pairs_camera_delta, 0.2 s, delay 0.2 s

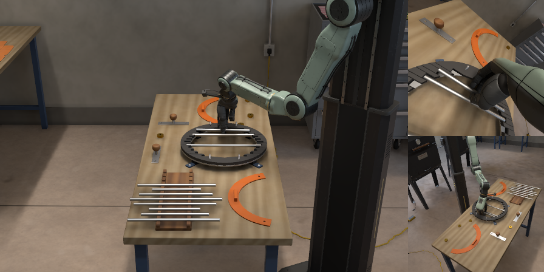R 81 -31 2469, -2 96 26, 6 -26 96, 10, tips 19 40 147, 32 71 150, 8 68 148, -13 51 68. Base. Camera 1140, 0 -89 -45

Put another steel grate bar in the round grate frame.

position x=-4 y=-27 z=-23 rotation rx=+0.1 ry=+0.0 rz=-0.1 grip=-2 thumb thumb_x=+1 thumb_y=+0 thumb_z=+1 index index_x=-1 index_y=-1 index_z=+0 middle middle_x=+0 middle_y=+3 middle_z=+1 ring ring_x=+0 ring_y=-3 ring_z=+9 | base forward=+0 left=+0 turn_left=+0.0
